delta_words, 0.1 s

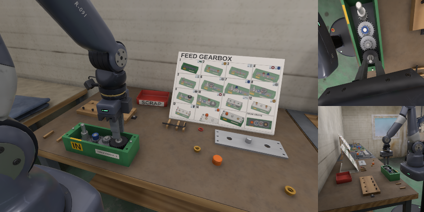R -116 304 389, 0 100 0, 16 0 99, 22. Base. Camera 394, 1 48 88, 100 -2 0

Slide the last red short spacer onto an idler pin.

R right 21 up 24 away 9 ccw 6 B500500500
